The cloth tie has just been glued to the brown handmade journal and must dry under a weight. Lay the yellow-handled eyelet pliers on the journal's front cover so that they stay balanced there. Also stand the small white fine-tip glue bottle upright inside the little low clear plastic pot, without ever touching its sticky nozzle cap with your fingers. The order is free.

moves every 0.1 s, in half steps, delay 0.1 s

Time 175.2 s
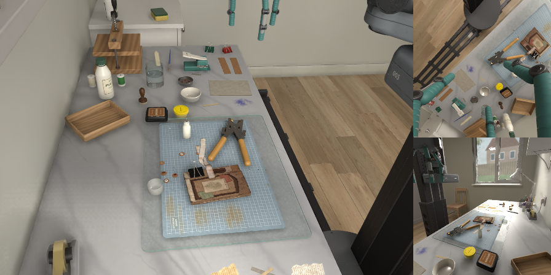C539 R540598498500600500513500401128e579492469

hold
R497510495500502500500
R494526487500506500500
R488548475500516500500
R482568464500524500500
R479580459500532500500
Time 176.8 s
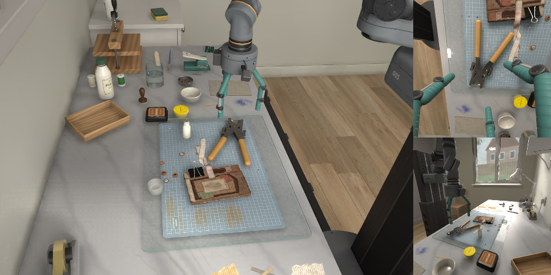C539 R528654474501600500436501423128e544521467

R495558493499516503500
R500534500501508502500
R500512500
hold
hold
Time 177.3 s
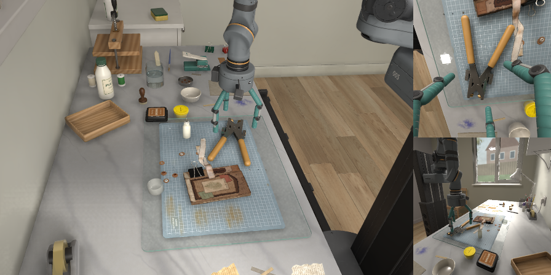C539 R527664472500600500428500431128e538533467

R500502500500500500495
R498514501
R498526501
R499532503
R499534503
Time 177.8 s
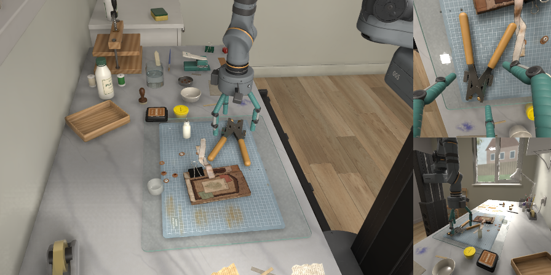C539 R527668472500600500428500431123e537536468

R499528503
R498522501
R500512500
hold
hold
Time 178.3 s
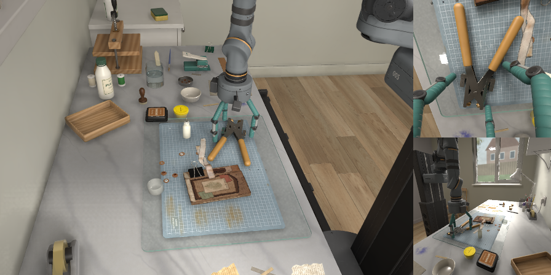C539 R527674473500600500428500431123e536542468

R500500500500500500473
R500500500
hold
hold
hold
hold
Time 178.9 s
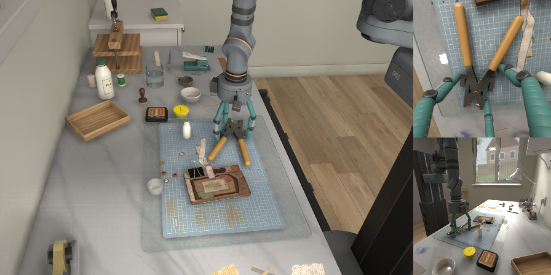C539 R527674473500600500428500431101e536542468

hold
hold
hold
hold
R500478500
R500456500
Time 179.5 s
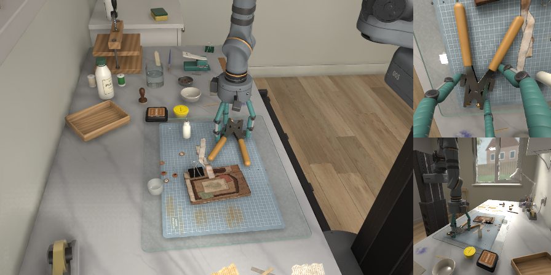C539 R527674473500600500428500431100e536542468

R500446500
R502448499
R502466499
R500486500
hold
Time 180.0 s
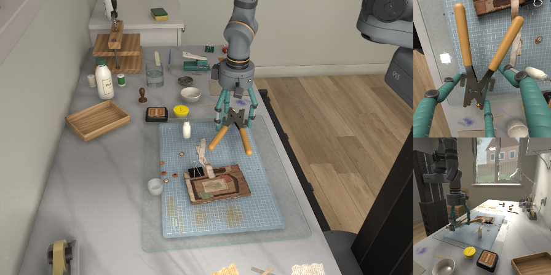C539 R527663473500600500428500431100e539531467

hold
R498498487500494500500
R494496470498484501500
R489496449500468500500
R488494436499454498500
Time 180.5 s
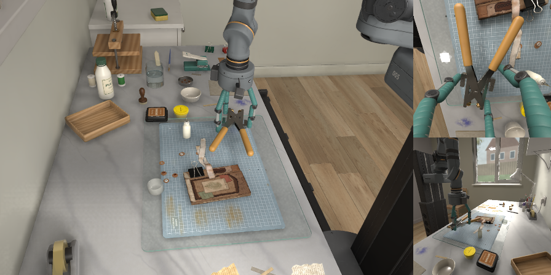C539 R526663470500600500432500427100e538531465

R485494425499440498500
R483494422498430501500
R483494422498426501500
R485494421499426498500
R485494421499424498500
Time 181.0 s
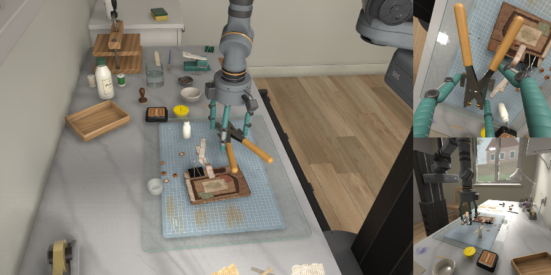C539 R522662450499600500483500401100e532530448

R483494422497424499500
R485494421497424499500
R485492421498424501500
R483492422500424500500
R481494423500426500500
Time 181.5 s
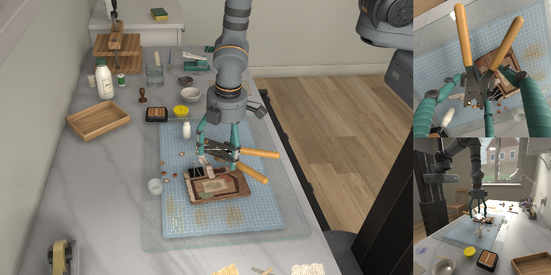C539 R518661429500600500553500415100e530529430

R481500423499434498500
R485508428500446500500
R490522446500464500500
R494536466500478500500
R497538485
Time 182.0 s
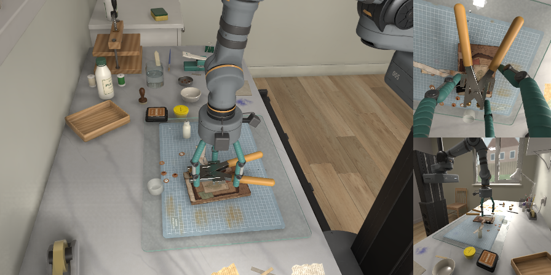C539 R513664409500600500591500458100e529535413

R499532496500496500500
R500522500
R500514500
hold
hold
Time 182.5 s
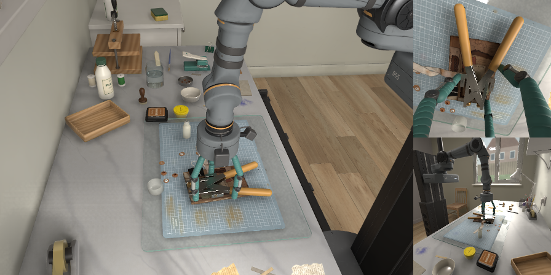C539 R513671407500600500592500461100e528540412

hold
R501502502500500500515
hold
hold
hold
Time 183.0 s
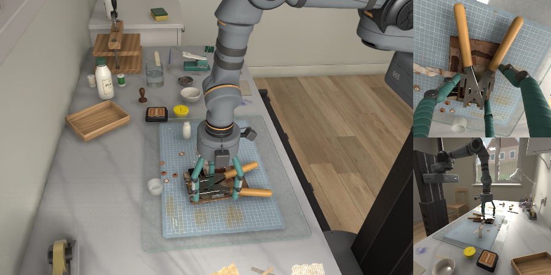C539 R513671407500600500592500461104e528540412

hold
hold
hold
hold
R500482500
R499458503
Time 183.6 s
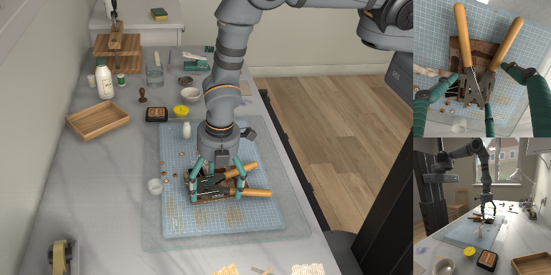C539 R513671408500600500592500461115e528539412

R496434515
R490422531
R480430555
R471450578
R467472593
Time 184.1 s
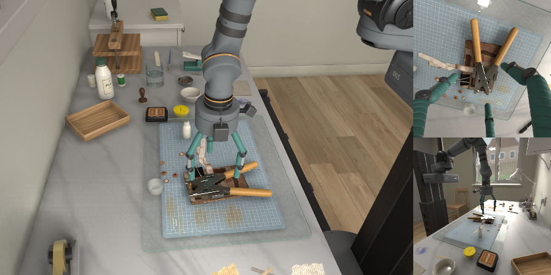C539 R510654416499600500592501461115e532525422

R466488599
R466496599
R466496599
R464494597
R466496599
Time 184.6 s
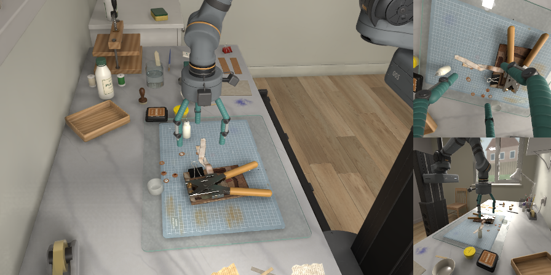C539 R500650443500600499592500461115e533528443

R466496599
R467498593
R472504572
R482510548
R490508524
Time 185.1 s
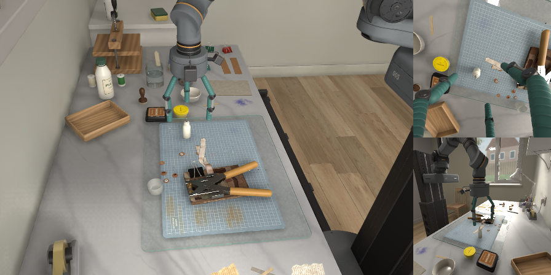C539 R493650464500600499592499461115e533535455

hold
hold
hold
R500500500
R500504500500500500460
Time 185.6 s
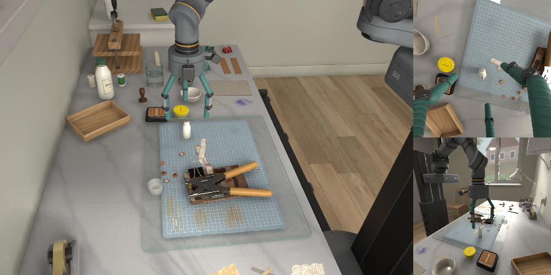C539 R491651467500600500592500461115e533537457

R500522500500500500460
R502542499500500500460
R502554499500500500460
R500556500500500500460
R498546501501500502460
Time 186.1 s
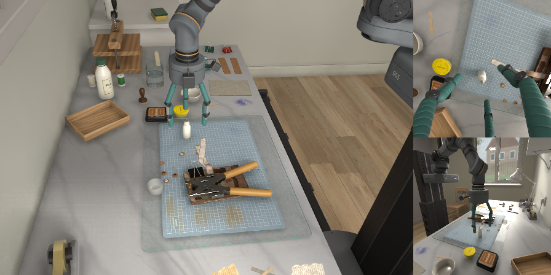C539 R492660467500600500592500461090e531546457

R500534500501500502468
R500516500
R500506500
hold
hold
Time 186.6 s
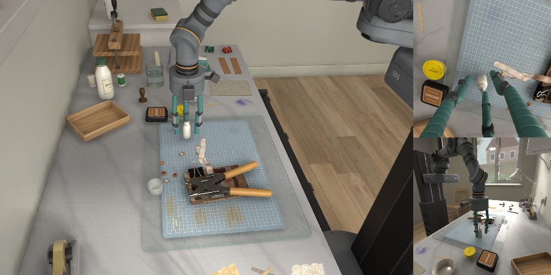C539 R491667467500600500592500461054e531550457

R500498500500500500469
hold
hold
hold
hold
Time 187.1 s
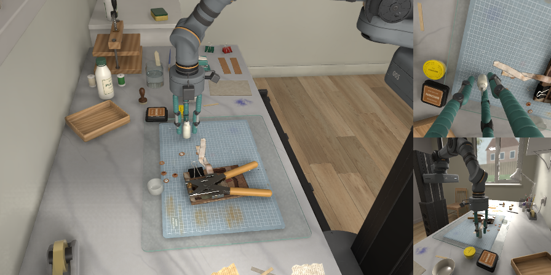C539 R491666467500600500592500461035e531549457

hold
hold
hold
R500486500
R500470500
R500452500
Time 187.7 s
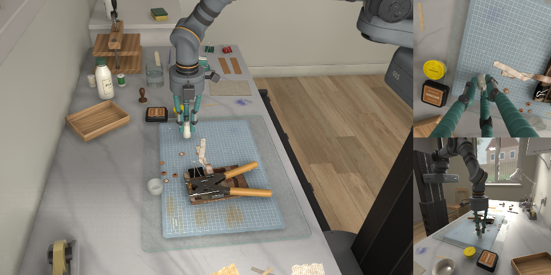C539 R491665467500600500592500461024e531548457

R500444500
R500448500
R502462499
R500480500
hold
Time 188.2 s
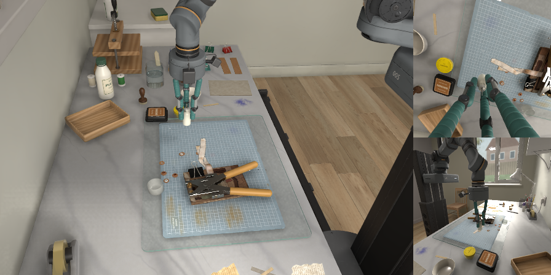C539 R492653467499600500592501461024e533537456

hold
hold
hold
R494500480
R488500457
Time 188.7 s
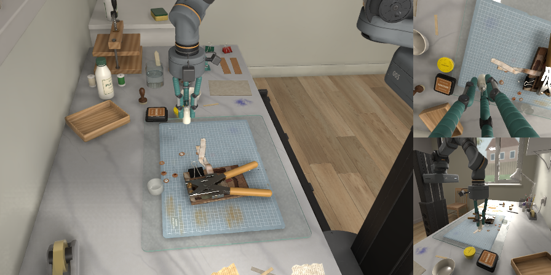C539 R491652467500600500592500461024e533537456

R480500431
R475500413
R472500405
R472500405
R471500404
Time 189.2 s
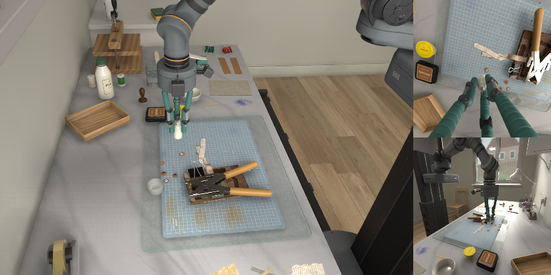C539 R485652444500600500592500461024e528538440

R471500404500500500500
R471500404
R471502404
R472506405
R473512412
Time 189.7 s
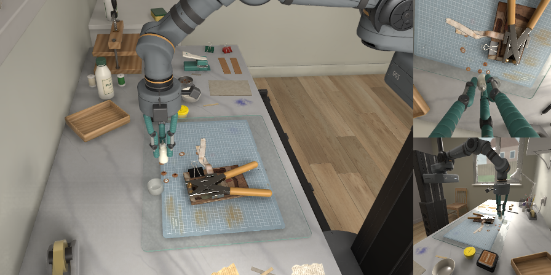C539 R478652420500600501592500461024e525543425

R480522436
R489528466
R495520489
hold
hold
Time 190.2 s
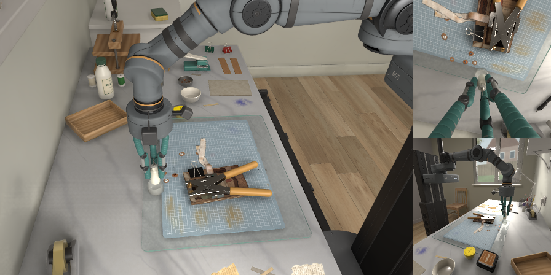C539 R474657408500600501592500461024e524553414

hold
R498514501
R498528501
R500534500
R500532500
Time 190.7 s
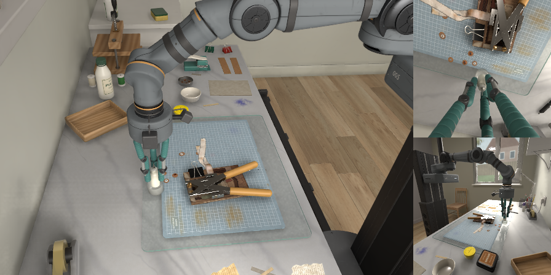C539 R474661408500600500592500461024e524556415

R500526500
R498518501
hold
hold
R500504500500500500540
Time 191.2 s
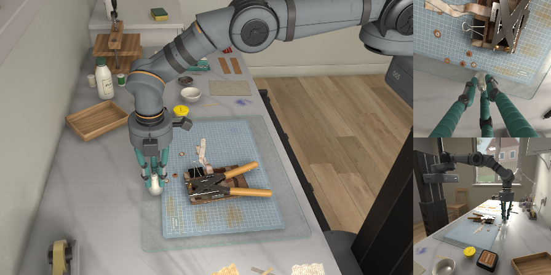C539 R474666408500600500592500461024e524562414

R500504500500500500540
R500504500500500500540
R498500501500500500537
hold
hold
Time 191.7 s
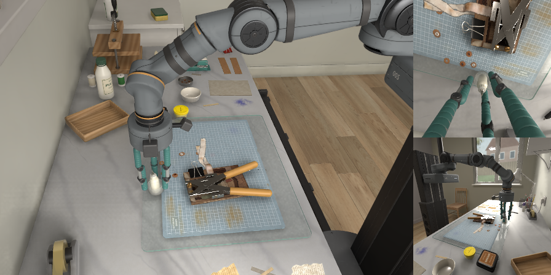C539 R474666408500600500592500461054e524563414

R500500500
hold
R500496500
R500478500
R500456500
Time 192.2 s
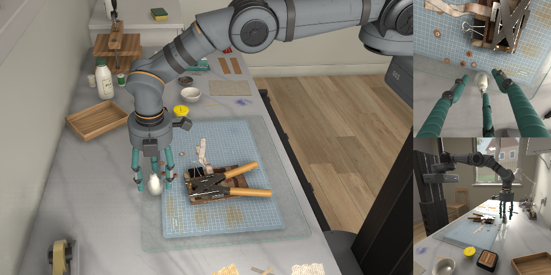C539 R474665408500600500592500461066e524562414

R500426500
R504406499
R524402500
R544414504
R548436503
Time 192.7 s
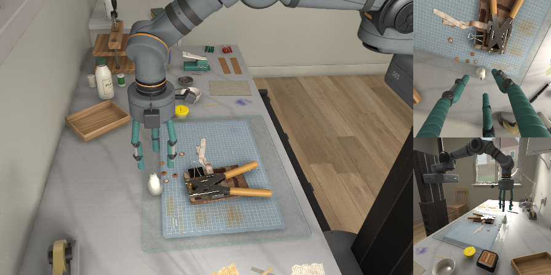C539 R477644408499600500592501461066e526541415

R541458503
R524480500
hold
hold
hold
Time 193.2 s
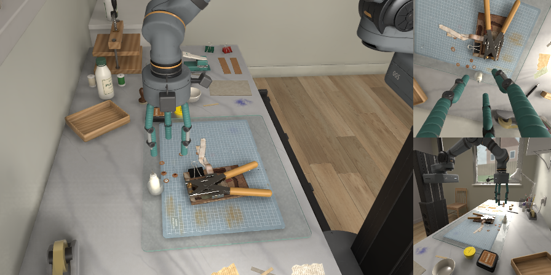C539 R484636409500600500592500461066e531526416

hold
hold
hold
hold
hold
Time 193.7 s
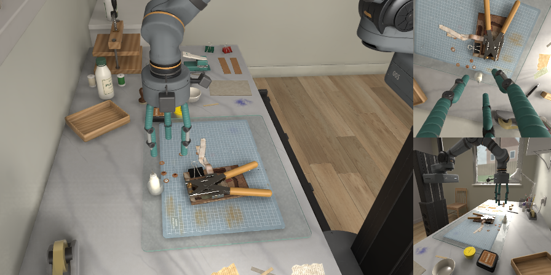C539 R484636409500600500592500461066e530527416

hold
hold
hold
hold
hold
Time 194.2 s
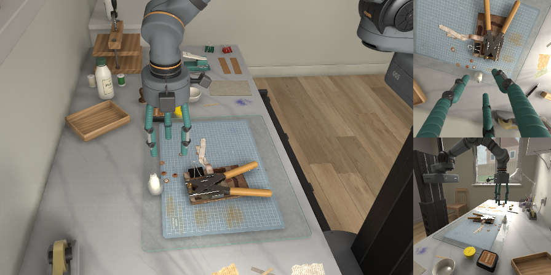C539 R484636409500600500592500461066e530527416

done
